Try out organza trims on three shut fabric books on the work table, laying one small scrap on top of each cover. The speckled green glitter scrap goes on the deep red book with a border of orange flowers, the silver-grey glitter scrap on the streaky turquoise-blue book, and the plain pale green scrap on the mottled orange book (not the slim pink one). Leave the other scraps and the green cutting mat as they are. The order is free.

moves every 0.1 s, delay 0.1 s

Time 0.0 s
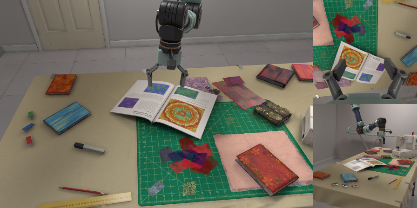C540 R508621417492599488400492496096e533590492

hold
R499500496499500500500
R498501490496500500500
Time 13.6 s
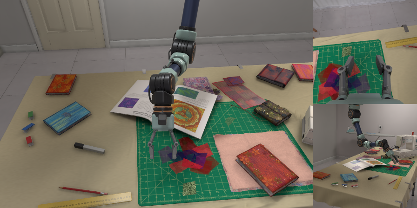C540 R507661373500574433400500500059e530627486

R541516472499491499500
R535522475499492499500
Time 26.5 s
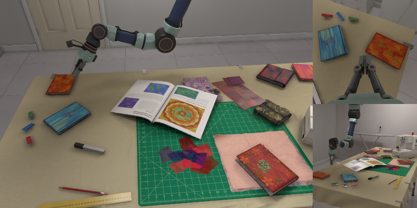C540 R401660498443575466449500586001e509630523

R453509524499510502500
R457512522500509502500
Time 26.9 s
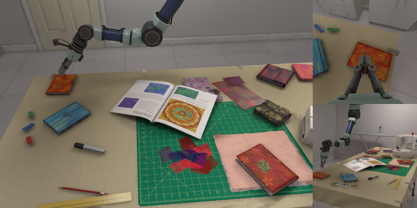C540 R382664507438574473461501592001e495623524

R492509505
hold
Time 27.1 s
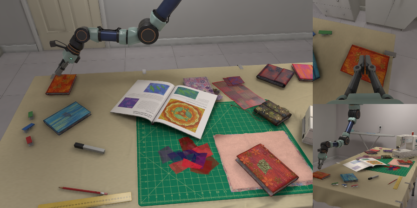C540 R378667510437573476464500593001e491620525

hold
hold
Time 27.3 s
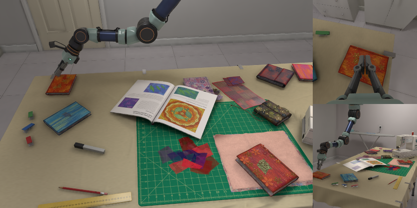C540 R377667510436573476465500594001e490620525

hold
R501507499
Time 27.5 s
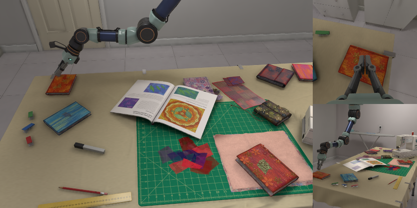C540 R377667510436573477465500594001e490620525

R502514499
R502518499
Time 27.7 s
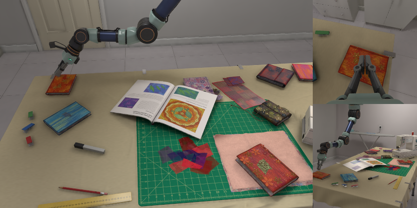C540 R377668510436573477465500594001e490620525

R501518500
R501515500
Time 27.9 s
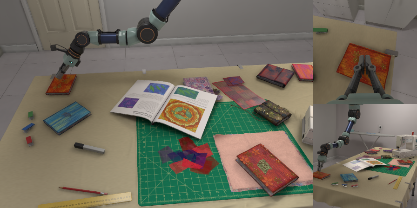C540 R377672510436573477465500594001e490620524

R501512500
R500508500
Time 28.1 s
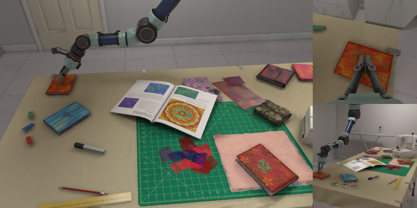C540 R378676510436573477465500594001e490619524

R500505500500500500525
hold
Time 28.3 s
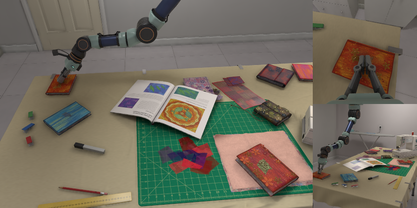C540 R378678510436573477465500594001e490619524

hold
hold
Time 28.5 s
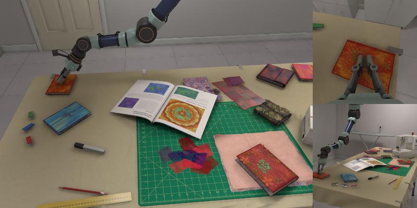C540 R378678510436573476465500594014e490619524

hold
hold
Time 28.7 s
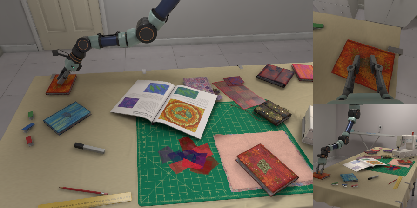C540 R378678510436573477465500594026e490619524

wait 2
R502493501500500500507
R504482502500500500540
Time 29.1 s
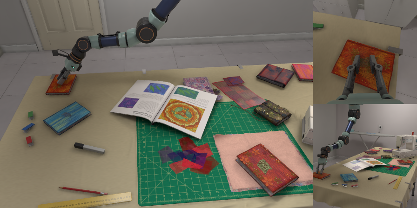C540 R378677510436573477465500594026e490619524

R508470503500501500540
R514464505500501500540
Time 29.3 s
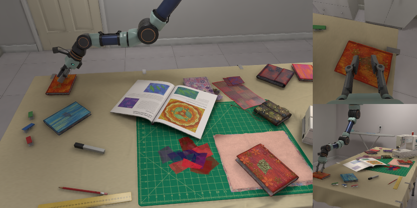C540 R379673510436573477465500594039e491620525

R521463508500501499540
R525463510500501499537
